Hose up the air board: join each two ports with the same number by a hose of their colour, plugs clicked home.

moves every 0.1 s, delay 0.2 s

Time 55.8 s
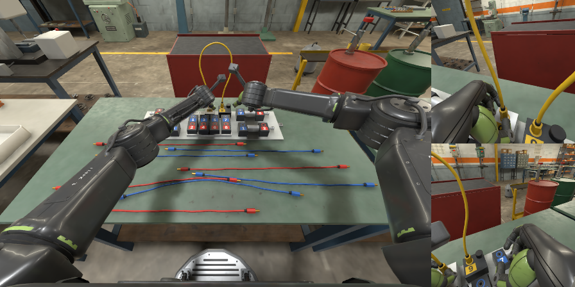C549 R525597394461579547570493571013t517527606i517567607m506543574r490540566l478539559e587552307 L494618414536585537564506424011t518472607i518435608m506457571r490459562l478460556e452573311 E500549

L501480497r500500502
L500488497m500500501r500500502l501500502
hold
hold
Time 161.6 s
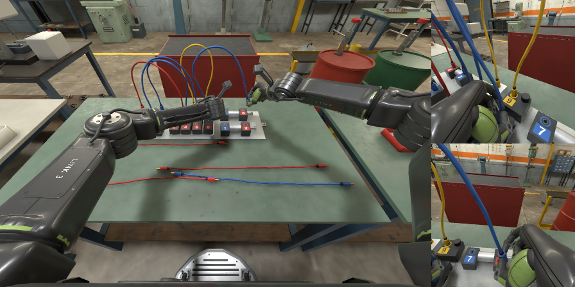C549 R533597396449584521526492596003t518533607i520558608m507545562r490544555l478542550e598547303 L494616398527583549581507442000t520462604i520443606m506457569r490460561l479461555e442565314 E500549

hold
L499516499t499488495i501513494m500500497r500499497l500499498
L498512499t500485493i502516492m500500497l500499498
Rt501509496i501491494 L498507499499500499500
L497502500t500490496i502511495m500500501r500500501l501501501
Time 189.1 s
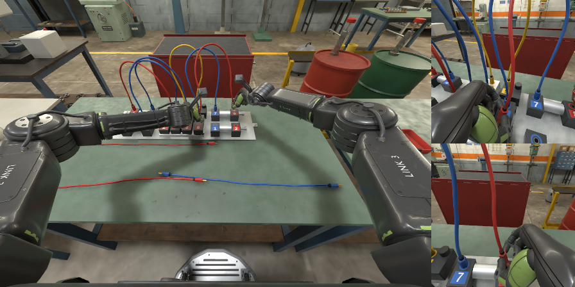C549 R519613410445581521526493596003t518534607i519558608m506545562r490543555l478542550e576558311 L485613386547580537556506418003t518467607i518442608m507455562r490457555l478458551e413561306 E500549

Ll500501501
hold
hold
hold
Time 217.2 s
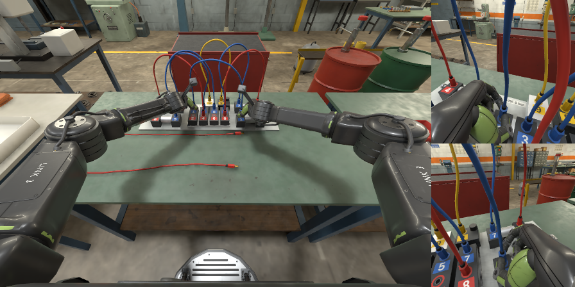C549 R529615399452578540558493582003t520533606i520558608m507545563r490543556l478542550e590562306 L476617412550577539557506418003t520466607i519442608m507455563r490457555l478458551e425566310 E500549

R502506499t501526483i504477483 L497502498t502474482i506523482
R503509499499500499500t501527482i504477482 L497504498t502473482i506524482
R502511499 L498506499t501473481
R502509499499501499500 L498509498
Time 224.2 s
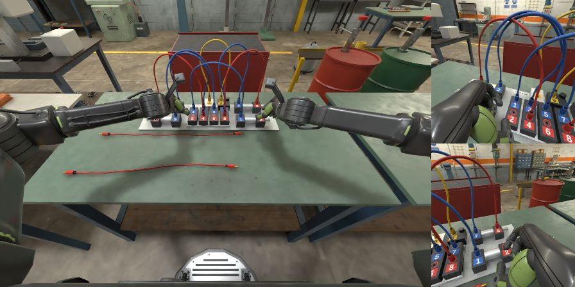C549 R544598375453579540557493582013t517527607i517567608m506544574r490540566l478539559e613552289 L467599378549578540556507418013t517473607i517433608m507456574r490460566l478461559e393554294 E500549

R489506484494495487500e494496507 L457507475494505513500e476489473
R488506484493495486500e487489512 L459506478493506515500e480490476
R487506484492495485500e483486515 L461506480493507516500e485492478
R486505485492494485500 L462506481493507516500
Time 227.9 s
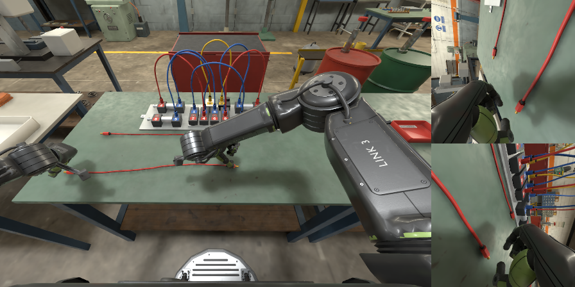C549 R517623335563576486510511599013t517527607i517567608m506544574r490540566l478539559e553547315 L366624328436576492500489401013t517473607i517433608m507456574r490460566l478461559e368554243 E500549

R500513499 L501513500
R501509498 L501508498
R501506499 L501505498
L501502499
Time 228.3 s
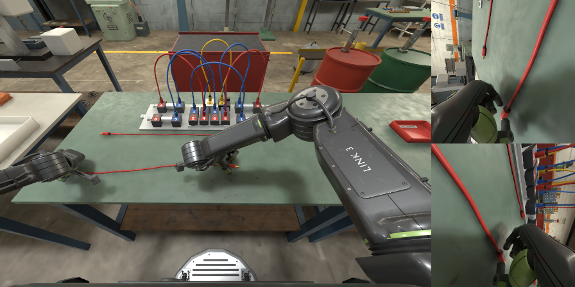C549 R517631335563576485511510599013t517527607i517566608m506544574r490540566l478539559e551552314 L366632328436576491501489401013t517473607i517434607m507456574r490460566l478461559e368555246 E500549

hold
hold
Rt501505500i501495501 Lt501495500i501504501
R500502498 L501501499
R500502498i501495500 Li500504500
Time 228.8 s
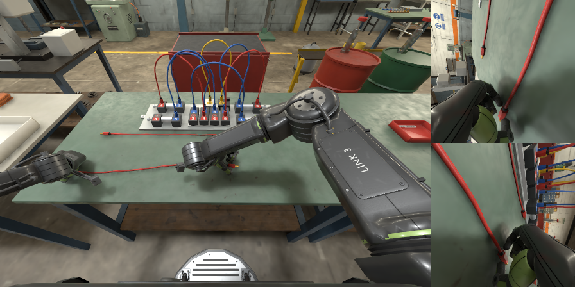C549 R517631336563576485511510599013t517527607i517566607m506544574r490540566l478539559e551552315 L366632328436576492501490401013t517473607i517434607m507456574r490460566l478461559e368555247 E500549

Rt500502500i501495500 Lt500498499i501505500
Rt500502500i501495500 Lt500498499i501505500
Rt500502499i501495500 Lt500502500
Rt500501499i500498499 Lt500503500
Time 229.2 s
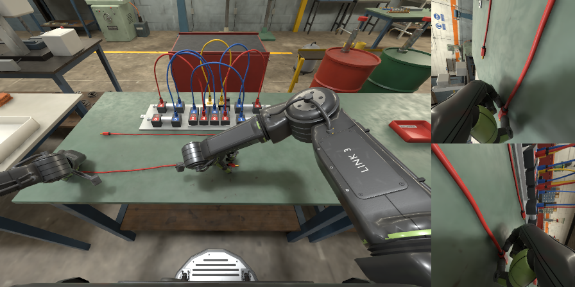C549 R517631336563576486511510599005t517532607i518560608m506544574r490540566l478539559e550552314 L366632329436576492501490400005t518468606i518439608m507456574r490460566l478461559e368555247 E500549

Rt501507496i501492496m500500498r500500498l501501498 Lt501495498i501505498m500500499r500500499
Rt502513492i503487492m500500497r500500497 Lt501487494i502511494m500500497r500500497l501500498
Rt502515491i503485491m500500497r500500497l501501497 Lt502483491i503514491
Rt502516491i502485492m500500497r500500497 Li503514492m500500497r500500497l501500497
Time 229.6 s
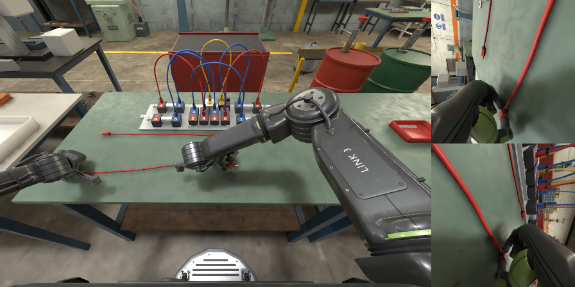C549 R517631336563576485511510599003t518533606i519559607m507544572r490540564l479540558e550552314 L366632328436576492501490400004t518468606i518441607m507456573r490460565l479461559e368555247 E500549

Rm500500497r500500497l500500498 Lt501484491i503515492m500500497r500500497
Rm500500497r500500497l500500498 L501501498m500500497r500500497l500500498
Rm500500497r500500497l500500498 Lt501484491m500500497r500500497l500500498
Lm500500497r500500497l500499498
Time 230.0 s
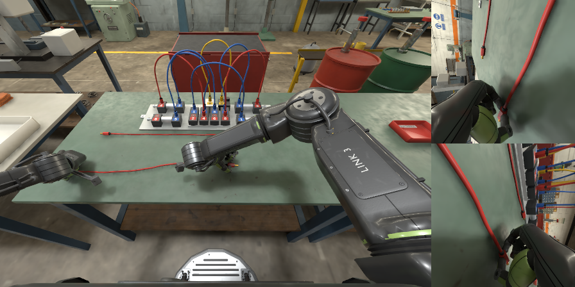C549 R517631336563577486511510599003t518533606i519558607m507544569r490540561l479540555e550552315 L366632328436576492501490400003t518467606i518442607m507456569r490460561l479460555e368555247 E500549

Rm500500497r500501497l500501498
Lm500500497r500499497l500499498
R502499498t502520487i503482489m500500497l500501498 L502498498500500500500t502480487i504518488m500500497l500499498
R502492498500498501500t502521486i503481488m500501498r500501499 L504491499501500499500t502479486i504519487
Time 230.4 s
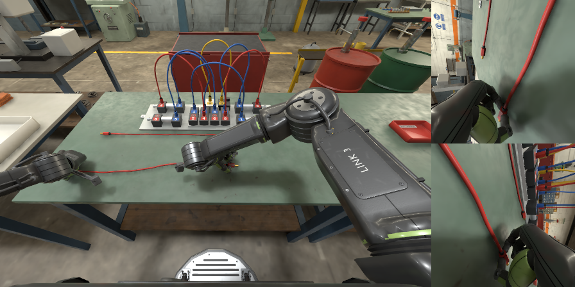C549 R517631336563577485511510599003t518533606i519558607m507544565r490541557l478541552e550552315 L366632328436576492501490400003t518466607i518442607m507456565r490459558l478459553e368555247 E500549

R503484500502497504500t502522486i504480488l500501499 L509482501502499497500t502478486i505521487m500499498r500499499l500499499
R505476502502497507500t502519489i503483490m500501499r499501499l500501499 L515474502502498494500t501481489i504517490l500499499
R509474502501497510500t501515492i502487493m500501498r499501498l500501499 L521472504501498490500t500485492i503514493m500499498r499499498l500499498
R513474503500497514500t500511493i502490495 L525472506500497485500t499489493i502510494r499499499
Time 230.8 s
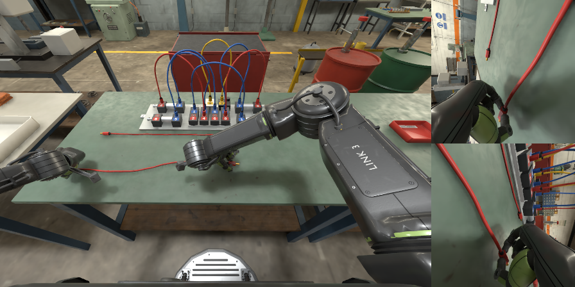C549 R518625336559580489507509599003t518533607i518558608m507545563r490542556l478542551e556547314 L370626329440580493502492400003t519466607i518442608m507455563r490458556l478458551e368554244 E500549

R515477505499498517500r500501499 L528475508499497483500r500498499
R515479505498499518500m500500501r500501500 L528478508499498482500m500500501l500500501
R515481504498500517500 L528481508498498482500
R515482504498500517500 L528482507498498483500
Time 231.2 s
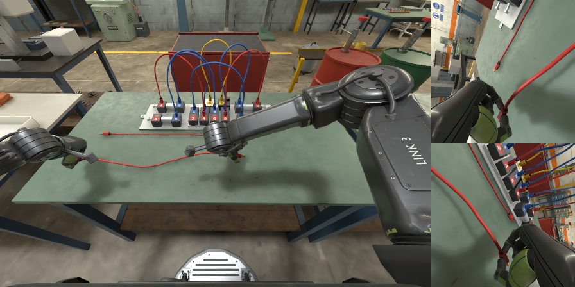C549 R522616338539592490501511599003t518533607i518558608m507546562r490543555l478543550e575540311 L382616332461592490503491400003t517467607i518442608m507455562r490457555l478457550e368553245 E500549

R516483505498501518500 L530482507499497483500
R516483505499502518500 L533483508500496482500
R517484505500504517500 L537484509500495482500e503493513
R517485506501506516500 L541484510501495483500e505491516
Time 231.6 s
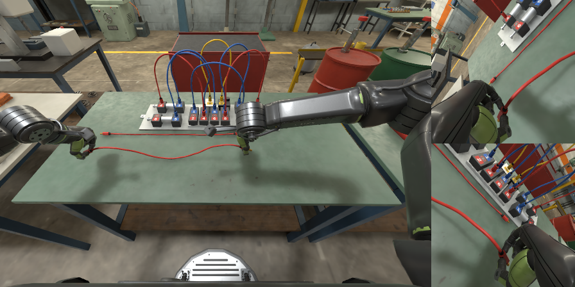C549 R528609340513598487499513599003t518533607i518558608m507546562r490543555l478543550e595539303 L396609336487598487505488401003t517467607i518442608m507455563r490456555l478457551e369551249 E500549

R517486507501507516500 L543485511501494484500
R517487506501508516500 L545486510502493485500
R517486506501509515500 L546486510502492485500
R517488506502510514500 L545488510503492485500t502488493i503512493r499500501l501501500
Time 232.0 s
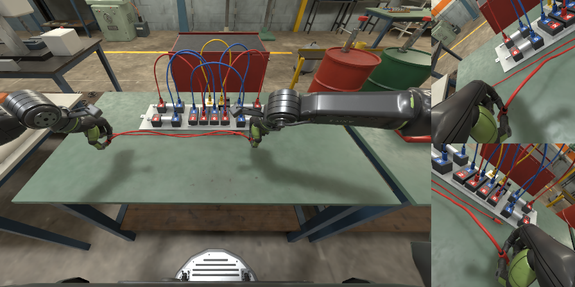C549 R534603344487599488506513599003t518534607i518558608m507546562r490543555l478543550e609541293 L415602341513599489511487401003t517467607i518442608m507455563r490456555l478457551e370548257 E500549

R518489506503511514500 L543488510504491486500t501489494i502511494
R518490505505511513500 L539489509506490488500t502487493i501512492
R518491505507512511500 L535491508507489489500t502490495i499510494
R518493505508513509500 L530492507508488490500
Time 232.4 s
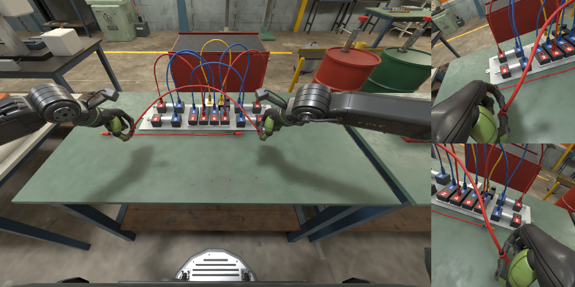C549 R540598347466594496520511597003t518534607i518558608m507546562r490543555l478543550e618545284 L434598346534594497522489403003t517466606i521442608m507455563r489456556l478458551e373547264 E500549

R518494504508513509500 L527493507509488491500
R518494504508513508500 L525494506509487492500i499510494e506499514
R516495503508512507500 L522495505508488493500
R513496502506510505500 L518495504506491494500
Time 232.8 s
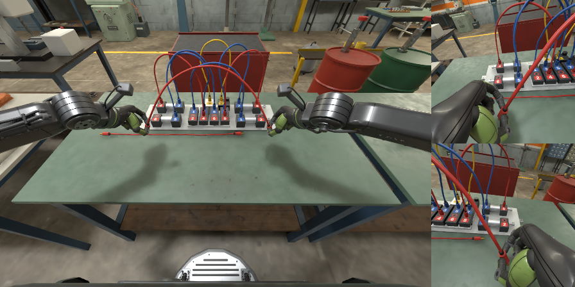C549 R547595350455588515538503593003t518534607i518558608m507546562r490543555l478543550e624548276 L447595350545588516539497408003t518466606i521442608m507455563r489456556l478458551e375548270 E500549

R508498501504507503500 L511497502504494496500
R503498500 L504498501
hold
hold
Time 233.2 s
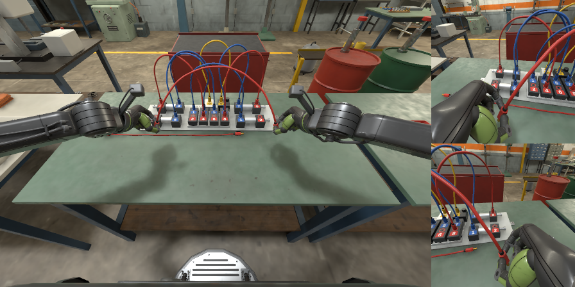C549 R551595352452584526547500588003t518534607i518558608m507546562r490543555l478543550e625550273 L452594352548584526547500412003t518466607i520442608m507455563r489456556l478458551e377549274 E500549

hold
Rt501510495i502489494
hold
R499499500
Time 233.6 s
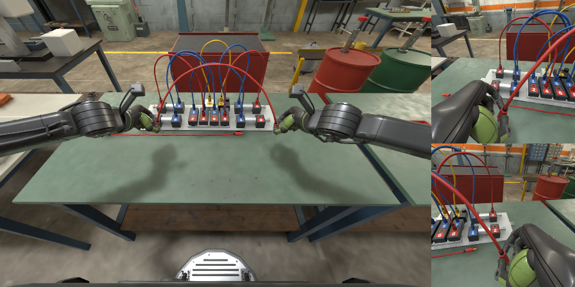C549 R551594352452584526547500588003t518533607i518558608m507546562r490543555l478543550e626550273 L452594352548584526547500412003t518466607i520442608m507455563r489456556l478458551e377549274 E500549

L499499499
hold
hold
hold
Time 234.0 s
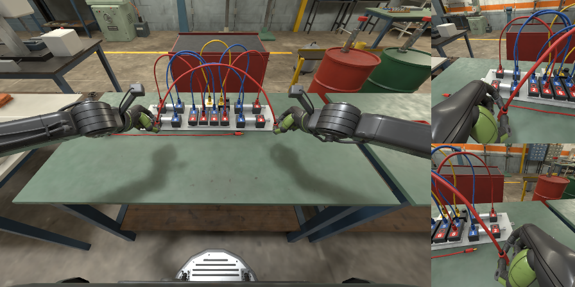C549 R551594352452584526547500588003t518533607i518558608m507546562r490543555l478543550e625550273 L452594352548584526547500412003t518466607i520442608m507455563r489456556l478458551e377549274 E500549

hold
R506500509501501501500 L504501509501498500500
R513502520503503502500t501510495i502491494 L508503521503495499500
R520505532504505502500t501509495 L512505533504493499500t502491495i500509495e521502530
R524506540504505502500i502491495 L514506541504491499500e524502533
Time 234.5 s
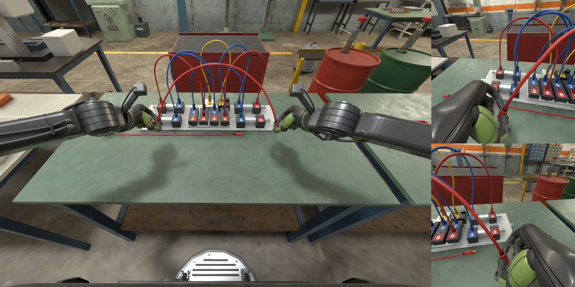C549 R554595357451583528549499587003t518533607i518558608m507546562r490543555l478543550e625551274 L454595357548583529550501413003t518466607i520442608m507455563r489456556l478458551e380550279 E500549

R525506544505506502500t501510495i502490494 L516507545504491498500t502490495i502509495e529507535
R522507544505506502500t501512494i502489493 L517508545504491498500t501488494i502511494e532509534
R509511541504504501500t502513493i502487492 L517511542504493499500t501486492i502512492e533509531
R496515538503503500500t502515492i502486491e479508528 L518516539t502484491i503514491e533511527
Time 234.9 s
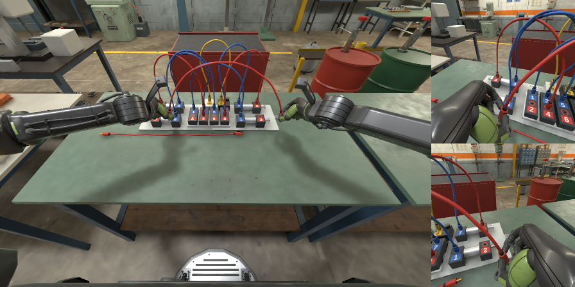C549 R563598376451579537556495583003t518533607i519558608m507546562r490543555l478543550e622553278 L460598376545580539561504421003t519467607i518442608m507455563r489456556l478458551e392551293 E500549

R486517533t502517491i503484490e476508530 L517518534501498500500t502483490i504515490e533513523
R481518528t502519489i503483488e475509528 L517519529t502481489i504517489e531513519
R480519522 L517518523e529512516
R481515518 L517515519e527512513
